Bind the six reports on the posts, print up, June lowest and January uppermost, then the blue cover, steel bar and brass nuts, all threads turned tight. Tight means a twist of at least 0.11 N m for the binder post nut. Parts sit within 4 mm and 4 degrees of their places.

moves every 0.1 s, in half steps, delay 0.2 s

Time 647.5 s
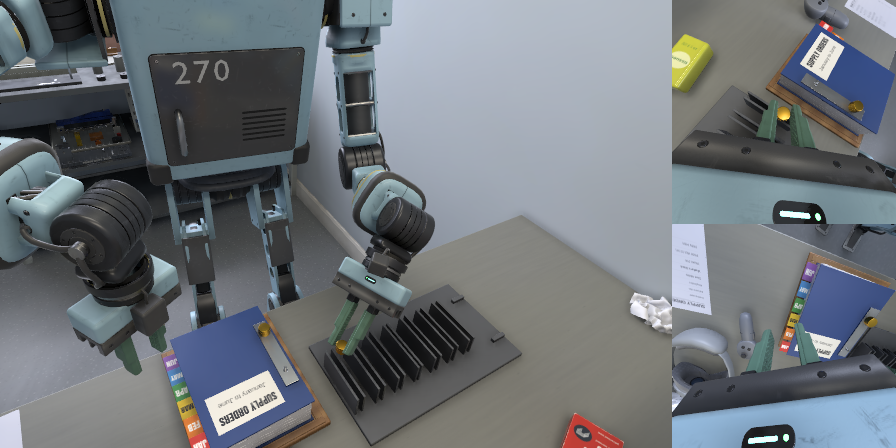C537 R441622332500600499549500587030e367556349 L498638349455570445422499563018e514617456

L461502493500508500500
L472500494500506500500
L478502498500506500500
L483502498
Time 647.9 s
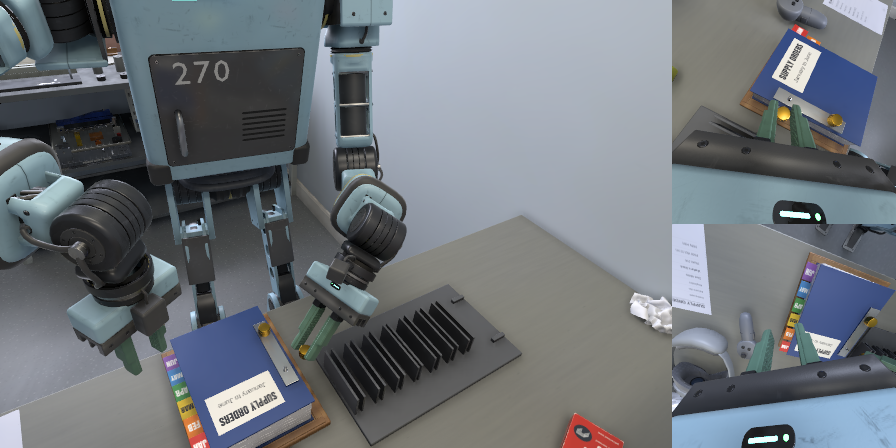C537 R441622332500600499549500587030e367556349 L490639348452570447426500567018e512616452

hold
hold
hold
hold
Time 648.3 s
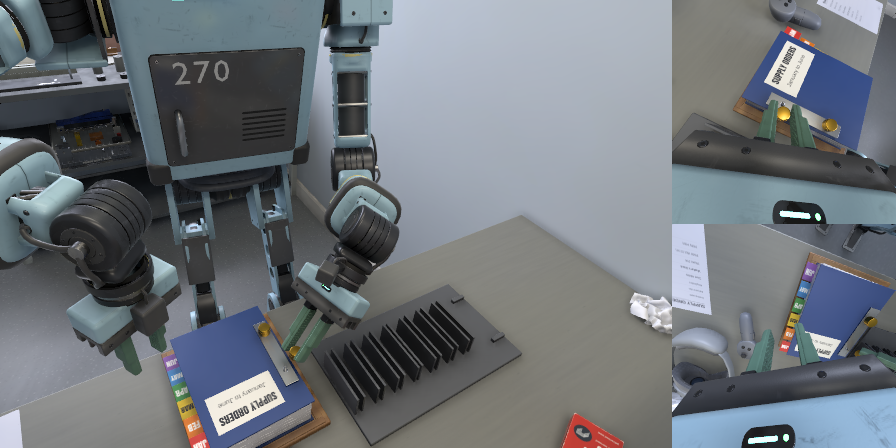C537 R441622332500600499549500587030e367556349 L488639348451570448427500568018e511616452

hold
L490502489
L481504481499500498500
L481502481
L489502488
L495502494
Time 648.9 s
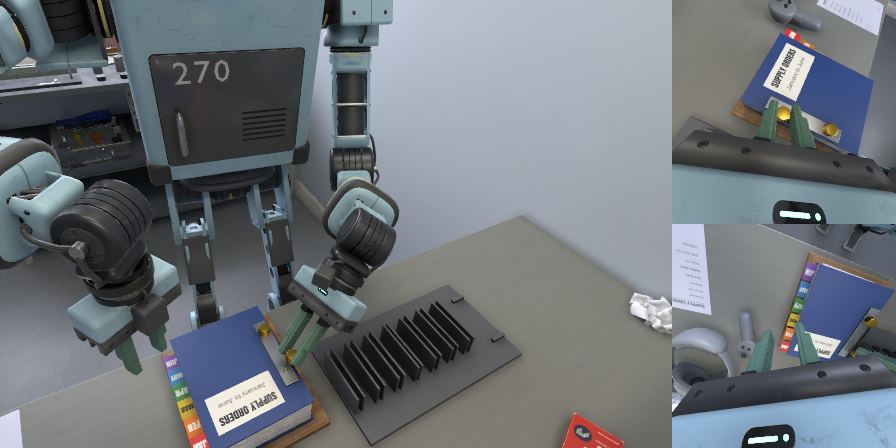C537 R441622332500600499549500587030e367556349 L485639345452570448427500568018e509615449

L499504498
L500506500
L500506500
L500506500
